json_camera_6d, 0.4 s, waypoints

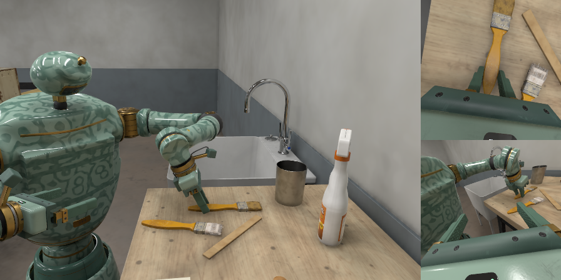R -307 130 650, 49 -11 87, 87 10 -48, 110. L -17 190 848, 41 86 30, 5 31 -95, 31. Camera 1356, 1 -95 -31
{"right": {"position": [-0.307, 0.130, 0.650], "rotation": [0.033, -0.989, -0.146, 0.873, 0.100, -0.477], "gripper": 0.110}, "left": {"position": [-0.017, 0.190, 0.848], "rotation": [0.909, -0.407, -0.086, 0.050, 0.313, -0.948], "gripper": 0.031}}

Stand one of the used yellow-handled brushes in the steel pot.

{"right": {"position": [-0.306, 0.130, 0.650], "rotation": [0.030, -0.989, -0.145, 0.874, 0.096, -0.477], "gripper": 0.110}, "left": {"position": [-0.016, 0.150, 0.841], "rotation": [0.921, -0.389, 0.002, 0.113, 0.261, -0.959], "gripper": 0.001}}
